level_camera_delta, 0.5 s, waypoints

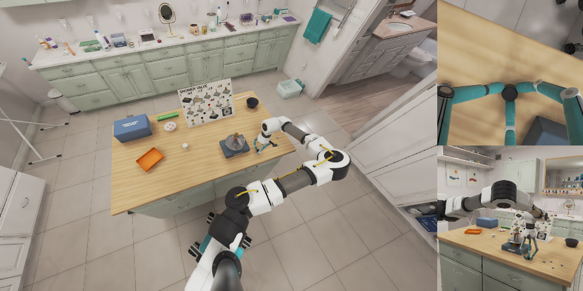R 292 940 533, 0 100 0, -98 0 -21, 18, tips 0 -16 199, 13 8 199, -13 8 199. Base. Head -59 58. Camera 1838, 0 85 52, 100 0 0

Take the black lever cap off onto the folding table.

R500506500501501500485t500506498i489496497m512494495 B500500500
